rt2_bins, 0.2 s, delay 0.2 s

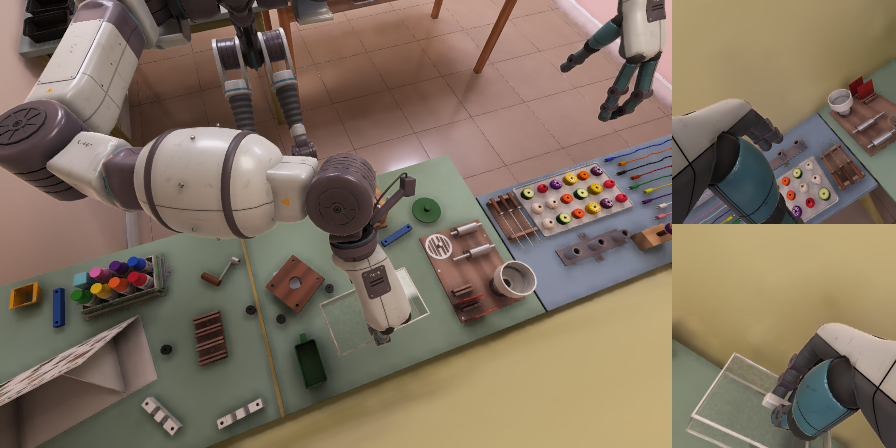R 889 107 225, 1 0 -100, 100 9 1, 7, tips 21 44 153, 30 70 155, 6 72 155. L 599 660 324, 0 0 -100, -100 0 0, 119, tips 22 14 152, 30 -130 154, 6 -130 154. Base. Camera 957 14 767, -41 12 -91, 27 96 0

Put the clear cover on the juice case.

0 112 93 129 128 128 128 255 128 128 128 128 128 128 128 128 128 128 128 128 128 128 128 0 128 128 128 128 128 128 128 128 128 128 128 128
